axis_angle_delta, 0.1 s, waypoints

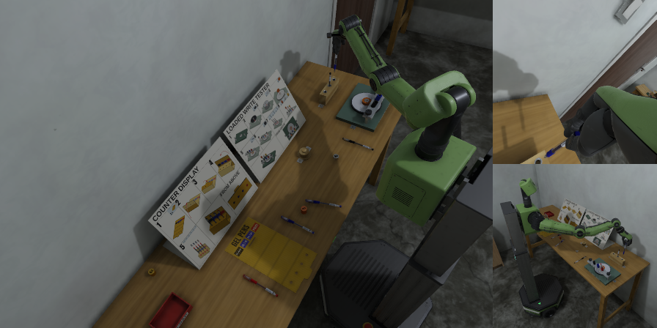R 683 -535 237, 0 0 -100, 72 -70 0, 0, tips 15 38 125, 24 51 126, 7 55 126, -10 40 61. Base. Camera -62 694 1294, 47 -37 -80, -72 -68 -11

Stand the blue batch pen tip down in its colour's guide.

position: -0.1 -0.2 0.1; rotation: -0.37 0.54 -0.75 0.1; gripper: 0.1; thumb: 0.0 0.7 -0.2; index: -0.1 -0.3 -0.2; middle: 0.0 -0.4 -0.2; ring: 0.0 0.0 0.0
base: 0.0 0.0 -8.3
